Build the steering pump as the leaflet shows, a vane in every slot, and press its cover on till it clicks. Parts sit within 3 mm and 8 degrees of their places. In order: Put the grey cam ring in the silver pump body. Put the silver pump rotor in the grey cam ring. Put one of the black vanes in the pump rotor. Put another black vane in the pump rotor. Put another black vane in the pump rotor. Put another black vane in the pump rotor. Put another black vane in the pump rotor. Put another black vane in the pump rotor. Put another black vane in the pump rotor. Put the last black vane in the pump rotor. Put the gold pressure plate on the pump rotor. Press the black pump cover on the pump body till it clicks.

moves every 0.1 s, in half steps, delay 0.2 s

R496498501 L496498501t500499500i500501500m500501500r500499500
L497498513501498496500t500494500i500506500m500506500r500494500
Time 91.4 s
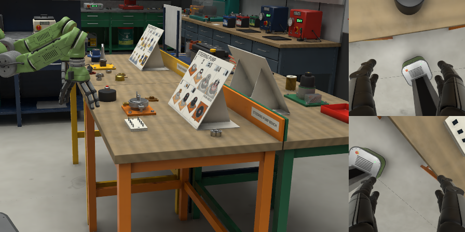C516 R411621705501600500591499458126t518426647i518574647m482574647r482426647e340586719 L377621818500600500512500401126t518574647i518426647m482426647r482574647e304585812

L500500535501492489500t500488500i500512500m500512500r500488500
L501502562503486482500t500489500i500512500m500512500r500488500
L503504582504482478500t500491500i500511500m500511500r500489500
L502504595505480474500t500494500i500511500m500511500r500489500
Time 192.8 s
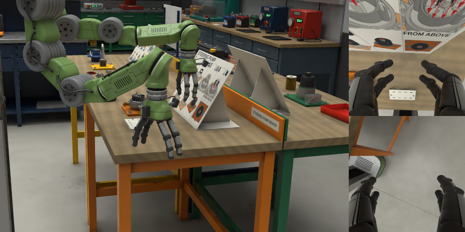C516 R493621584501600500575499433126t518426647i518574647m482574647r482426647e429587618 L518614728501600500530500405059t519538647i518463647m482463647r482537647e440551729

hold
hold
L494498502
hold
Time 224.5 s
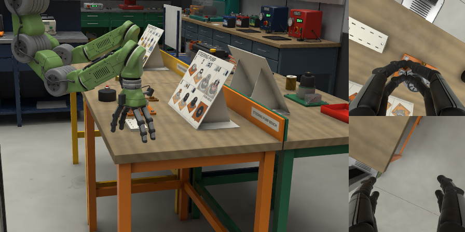C516 R472621617501600500575499433126t518426647i518574647m482574647r482426647e408587651 L457618755503600504426500567000t518505646i518493647m482492647r482506646e384585759

L518496512521440488500
L520496513522440490500
L520498513525442493500
L519498515526444495500
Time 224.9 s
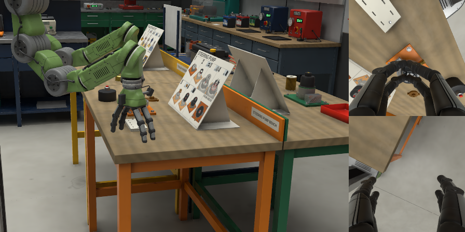C516 R472621617501600500575499433126t518426647i518574647m482574647r482426647e408587651 L462617758506598521405499530000t518505646i518493647m482492647r482506646e387586756

L519498515526444497500
L521500517525442499500
L521506517521446502500
L512518513515462502500
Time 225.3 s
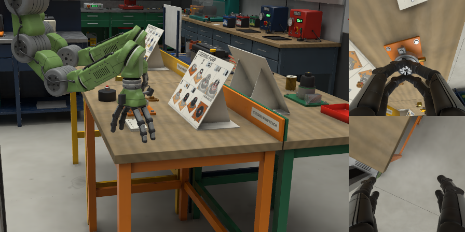C516 R472621617501600500575499433126t518426647i518574647m482574647r482426647e408587651 L466617761497593537400499495000t518505646i518493647m482492647r482506646e394583753

L504526507509482502500
L497520503
L496506501499500498500
hold
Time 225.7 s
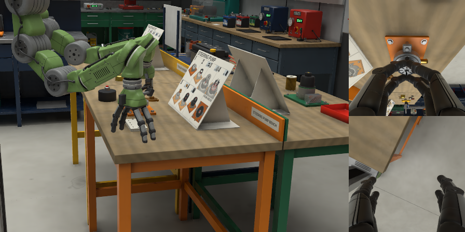C516 R472621617501600500575499433126t518426647i518574647m482574647r482426647e408587651 L468622763486588545404499472000t518505646i518493647m482492647r482506646e402578751

hold
L496498501
hold
L496502501502500499500
L495508504504500499500
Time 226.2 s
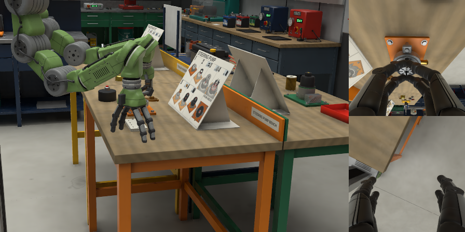C516 R472621617501600500575499433126t518426647i518574647m482574647r482426647e408587651 L468622763486589544404499472000t518505646i518493647m482492647r482506646e402579751

L493512504506498498500
L495514504
L496510501
L498504501
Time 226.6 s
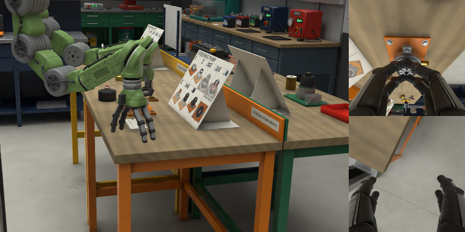C516 R472621617501600500575499433126t518426647i518574647m482574647r482426647e408587651 L468624764487587547404501471000t518505646i518493647m482492647r482506646e401580751

hold
hold
hold
hold
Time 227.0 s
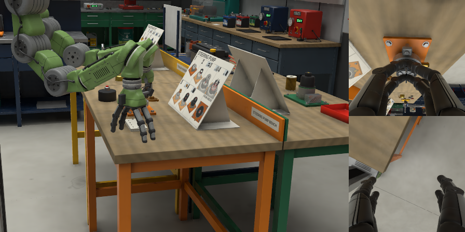C516 R472621617501600500575499433126t518426647i518574647m482574647r482426647e408587651 L468625763487587547404501471000t518505646i518493647m482492647r482506646e401581751

hold
L496496501
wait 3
L496502501
L496504501
L496506501
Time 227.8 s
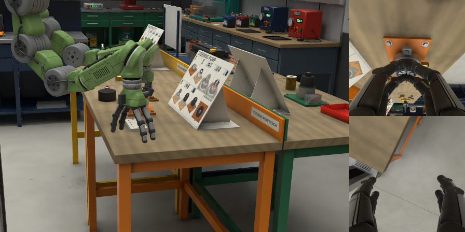C516 R472621617501600500575499433126t518426647i518574647m482574647r482426647e408587651 L468625763487587547404501471000t518505646i518493647m482492647r482506646e401581751

L497506503
L497506503
L496506501
hold
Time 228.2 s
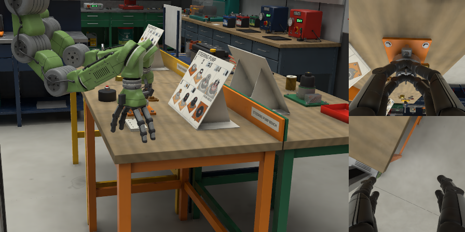C516 R472621617501600500575499433126t518426647i518574647m482574647r482426647e408587651 L468626764487587547404501471000t518505646i518493647m482492647r482506646e401581751

hold
hold
Lt500498498i500504497m500505497r500496497
Lt500503500i500499499m500500499r500502499
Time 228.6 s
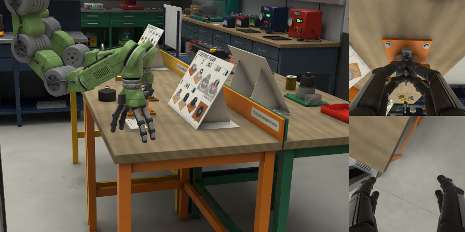C516 R472621617501600500575499433126t518426647i518574647m482574647r482426647e408587651 L468627763487587547404501471000t518505646i518493647m482492647r482506646e401581751

Lt500507500i500495500m500496500r500506500
Li500495501m500496501r500506501
Lm500495501r500505501
Lm500495501r500502500
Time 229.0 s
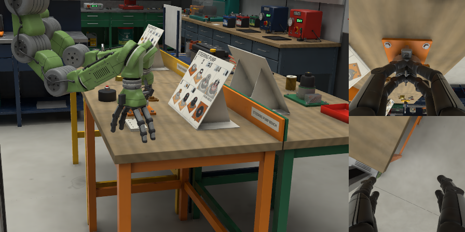C516 R472621617501600500575499433126t518426647i518574647m482574647r482426647e408587651 L467627763487587547404501471003t518510646i518491646m482491646r482510646e401582751

Lm500495501
Lm500496501
Lm500497501
hold
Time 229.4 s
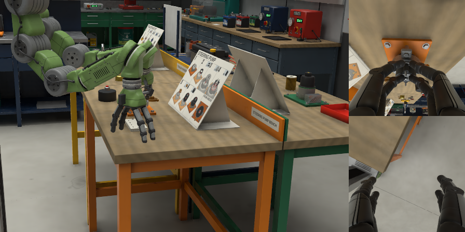C516 R472621617501600500575499433126t518426647i518574647m482574647r482426647e408587651 L467627763487587547404501471008t518512646i518488647m482487646r482512646e401582751

hold
L497476503t500505501i500494500m500493501r500505501
L498452507498504501500t500511500i500489500m500486500r500511500
L499438525494524500500t500516500i500484500m500485500r500515500
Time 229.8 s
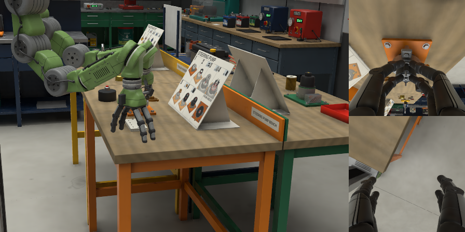C516 R472621617501600500575499433126t518426647i518574647m482574647r482426647e408587651 L467627763487587547404501471008t518512646i518488647m482486647r482513646e401581751

L500442550489548499500t500517500i500482500m500485500r500518500
L503458578485564498500t500515500i500484500m500487500r500516500
L506478596484572501500
L509492606482576503500
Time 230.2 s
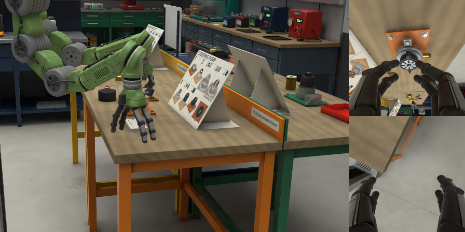C516 R472621616501600500575500433126t518426647i518574647m482574647r482426647e408587651 L468616770498590544400501494044t518531647i518470647m482469647r482529647e396583756

L512498607483576505500
L512498609483578507500
L512500609484580511500
L513498611485582513500
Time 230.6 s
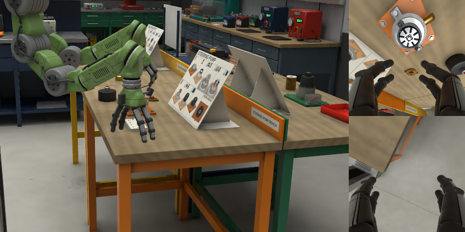C516 R472621617501600500575500433126t518426647i518574647m482574647r482426647e409587651 L471614791515595527411500546058t518537647i518463647m482463647r482537646e392586769

L513502613487582514500
L514522608490584515500
L512544594492584517500
L509568570497582518500
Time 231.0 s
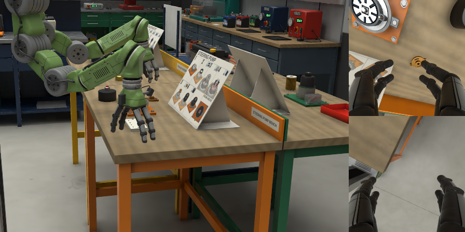C516 R472621617501600500575499433126t518426647i518574647m482574647r482426647e408587651 L475615813515599508451501587058t518537647i518463647m482462647r482537646e398578784

Re502502499 L507582546499576517500e537448535
L502578520502562514500
L500560506502544508500
L498536499503524503500
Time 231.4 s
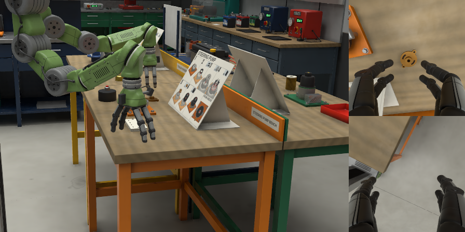C516 R472621617501600500575499433126t518426647i518574647m482574647r482426647e408587651 L477628826505600499500501600058t518537647i518463647m482462647r482537646e405570792

hold
L497500497
hold
hold
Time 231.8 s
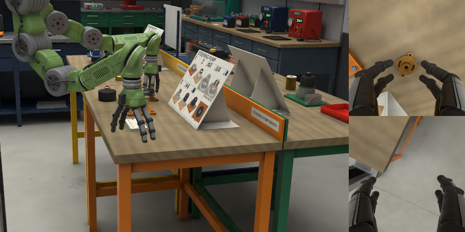C516 R472621617501600500575499433126t518426647i518574647m482574647r482426647e408587651 L477636827501600499520501598058t518537647i518463647m482462647r482537646e407567793

hold
L499500498
hold
hold
hold
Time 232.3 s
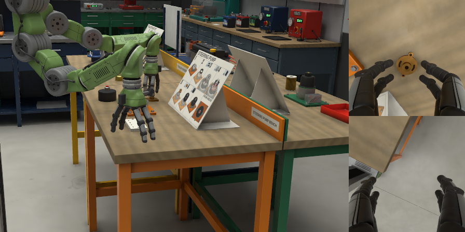C516 R472621617501600500575499433126t518426647i518574647m482574647r482426647e408587651 L477636826501600499520501598058t518537647i518463647m482462647r482537646e408567792

L498512499500498500500
L500526500501496502500
L500532500
L500528500502496499500
L498518499
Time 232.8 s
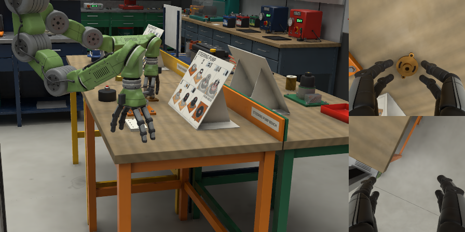C516 R472621617501600500575499433126t518426647i518574647m482574647r482426647e408587651 L477639826500600499519501598058t518537647i518463647m482462647r482537646e408567793

hold
L496498501500500500500
hold
hold
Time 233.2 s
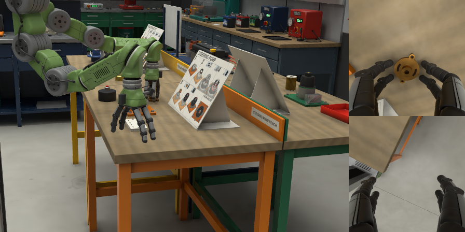C516 R472621617501600500575499433126t518426647i518574647m482574647r482426647e408587651 L478643826500600500517500599058t518537647i518463647m482462647r482537646e409566793

Lt500497500i500503500m500503500r500497500
Lt500492500i500508500m500509500r500492500
Lt500488500i500512500m500512500r500488500
L496496499t500488500i500512500m500512500r500488500
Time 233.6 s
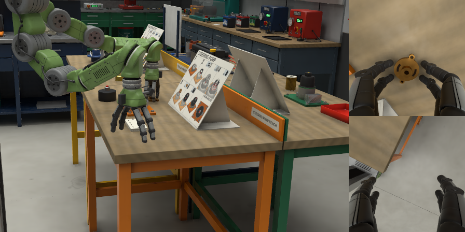C516 R472621617501600500575499433126t518426647i518574647m482574647r482426647e408587651 L478643826500600500517500599056t518536647i518464647m482464647r482536646e410566793

Lt500495499i500508498m500508498r500493499
Lt500484494i500525491m500524491r500478492
Lt500475489i500537483m500537483r500465484
Lt500482493i500527489m500527489r500474489
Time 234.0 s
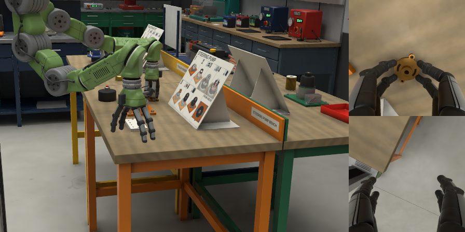C516 R472621617501600500575499433126t518426647i518574647m482574647r482426647e408587651 L478643826500600500517500599036t519526646i518474646m482474646r482525646e409566793

Li500528489m500527489r500473489
Lt500483493i500529488m500528488r500472488
Lt500482493i500530488m500529488r500471488
Lt500481493i500531487m500530487r500470487
Lt500480492i500533486m500531486r500468486
L496500499i500534485m500533485r500467485
L496482499500504500500t499479491i500535484m500534484r500466484
L495456497500510500500t499478490i500536483m500535483r500465483
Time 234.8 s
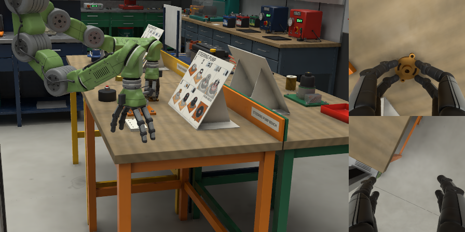C516 R472621617501600500575499433126t518426647i518574647m482574647r482426647e408587651 L478642826500600500517500599034t519524645i518474646m482475646r482525646e410566793

L494424493500520500500t499479491i500535484m500533484r500466484
L491406484500526500500t499476489i500538481m500537481r500463481
L488402464500532500500
L482410443500534500500
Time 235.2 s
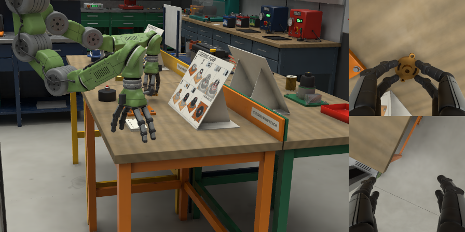C516 R472621617501600500575499433126t518426647i518574647m482574647r482426647e408587651 L477630825500600500529500596034t519524645i518474646m482476646r482525646e407567791

L477438419498534501500
L475464403499534502500
L472484394499536502500
L470492394501536502500
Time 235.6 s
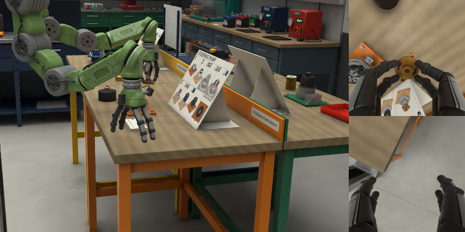C516 R472621617501600500575499433126t518426647i518574647m482574647r482426647e408587651 L474618812501600500548499588034t519524645i518474646m482476646r482525646e403569786

L469498392501536502500
L470498394499534502500
L472502400498532501500
L475506411498530501500
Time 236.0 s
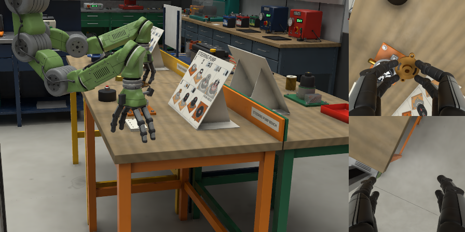C516 R472621617501600500575500433126t518426647i518574647m482574647r482426647e408587651 L467617788500600501570499571034t519524645i518474646m482476646r482525646e394575772

L481516435498524501500
L489520460498516501500
L493516481
L496504495500502500500
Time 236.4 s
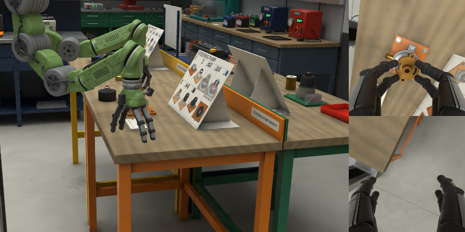C516 R472621616501600500575500433126t518426647i518574647m482574647r482426647e408587651 L464620774500600501581499558034t519524645i518474646m482476646r482525646e389578766

hold
L496498501
hold
hold
L497498503
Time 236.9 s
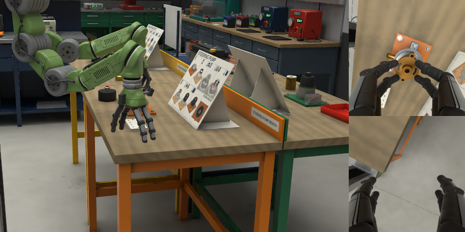C516 R472621617501600500575499433126t518426647i518574647m482574647r482426647e408587651 L464621773500600501582499557034t519524645i518474646m482476646r482525646e389578766

hold
hold
hold
L504494499500502500500
L510492497
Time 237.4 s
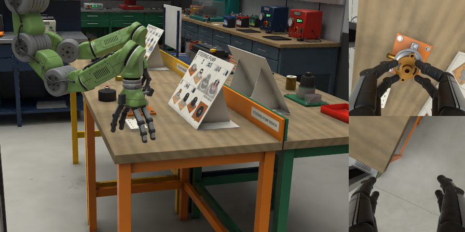C516 R472621617501600500575499433126t518426647i518574647m482574647r482426647e408587651 L463621773500600501582499557034t519524645i518474646m482476646r482525646e389578766

L508498498
L500508500
L496514501
L496512501
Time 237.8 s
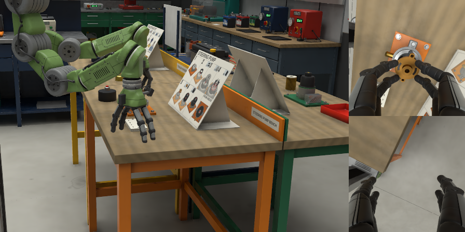C516 R472621617501600500575500433126t518426647i518574647m482574647r482426647e408587651 L465621773500600501582500557034t519524645i518474646m482476646r482525646e390578766

L496508501
Le502490501
hold
hold
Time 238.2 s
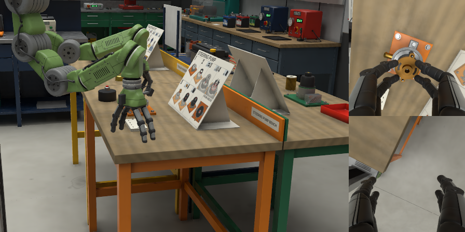C516 R472621617501600500575499433126t518426647i518574647m482574647r482426647e408587651 L465623773500600501582500557034t519524645i518474646m482476646r482525646e390579766

Lt499476490i500538482m500536482r500464482
Lt499489496i500524492m500522492r500477492
L497496503t499516503i500492502m500490502r500509502
L497492503t499532502i500468502m500466502r500533502
L492478508502502501500t499535500i500461500m500460500r500538500
L482470518506502507500t500524498i500471498m500470498r500529498
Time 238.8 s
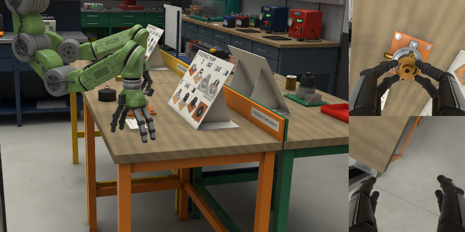C516 R472621617501600500575499433126t518426647i518574647m482574647r482426647e408587651 L465623773500600501582500557041t519530647i518473647m482474646r482527647e390578766

L462476542516506512500t500510499i500488498m500488498r500511498
L440492567525508516500i500498499
L425506581530510518500
L422510584533510520500m500501500
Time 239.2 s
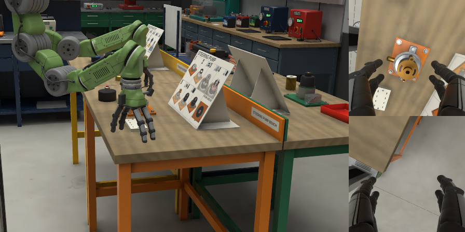C516 R472621617501600500575500433126t518426647i518574647m482574647r482426647e408587651 L462619777496600506584500555106t518561646i518439647m482439646r482561647e389575766

L423512586535512521500
L423512586535512521500
L423514586535512519500
L423514586536510519500
